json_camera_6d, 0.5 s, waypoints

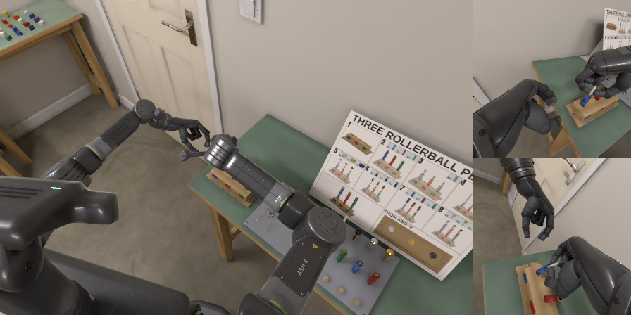R -52 4 999, 4 52 85, -6 -85 53, 1, tips 17 34 106, 19 55 108, 7 44 69, -10 41 60, -22 41 55. L -123 -36 1057, 47 85 26, -76 53 -37, 30, tips 15 -25 124, 23 -69 125, 6 -69 125, -10 -40 66, -21 -39 60. Base. Camera 868, -5 -61 -79
{"right": {"position": [-0.052, 0.004, 0.999], "rotation": [-0.997, 0.077, 0.003, -0.064, -0.848, 0.527], "gripper": 0.001, "thumb": [0.017, 0.034, 0.106], "index": [0.019, 0.055, 0.108], "middle": [0.007, 0.044, 0.069], "ring": [-0.010, 0.041, 0.060], "little": [-0.022, 0.041, 0.055]}, "left": {"position": [-0.123, -0.036, 1.057], "rotation": [0.450, 0.027, -0.893, -0.762, 0.532, -0.369], "gripper": 0.030, "thumb": [0.015, -0.025, 0.124], "index": [0.023, -0.069, 0.125], "middle": [0.006, -0.069, 0.125], "ring": [-0.010, -0.040, 0.066], "little": [-0.021, -0.039, 0.060]}, "base": [0.000, 0.000, 0.000]}

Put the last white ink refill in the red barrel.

{"right": {"position": [-0.051, -0.032, 0.949], "rotation": [-0.997, 0.076, 0.004, -0.062, -0.848, 0.526], "gripper": 0.008, "thumb": [0.017, 0.030, 0.106], "index": [0.018, 0.063, 0.108], "middle": [0.007, 0.044, 0.072], "ring": [-0.010, 0.040, 0.064], "little": [-0.021, 0.039, 0.058]}, "left": {"position": [-0.123, -0.036, 1.057], "rotation": [0.451, 0.027, -0.892, -0.762, 0.532, -0.369], "gripper": 0.030, "thumb": [0.015, -0.024, 0.124], "index": [0.023, -0.069, 0.125], "middle": [0.006, -0.070, 0.125], "ring": [-0.010, -0.040, 0.067], "little": [-0.022, -0.039, 0.060]}, "base": [0.000, 0.000, 0.000]}
